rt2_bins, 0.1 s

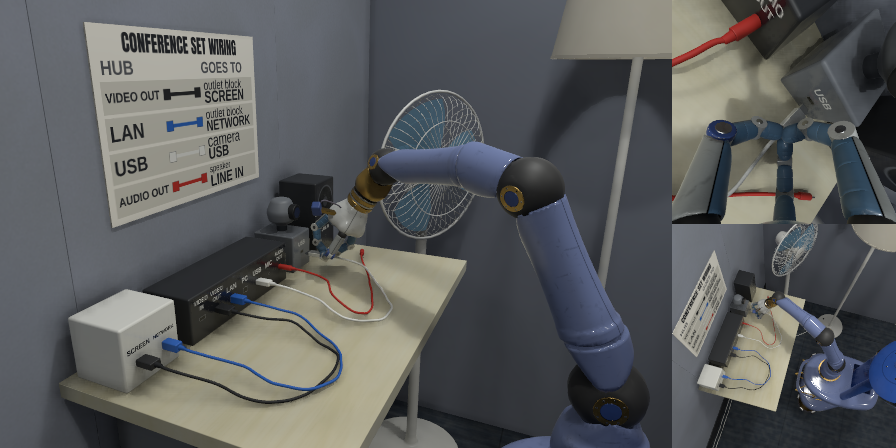R 631 -163 40, 56 2 -83, 35 -91 21, 1, tips 0 -10 133, 5 3 130, -8 6 133. Base. Camera 156 792 441, 40 -87 -30, -91 -42 0

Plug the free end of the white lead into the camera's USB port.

0 130 128 129 133 126 129 255 128 128 128 128 128 128 128 128 128 128 128 128
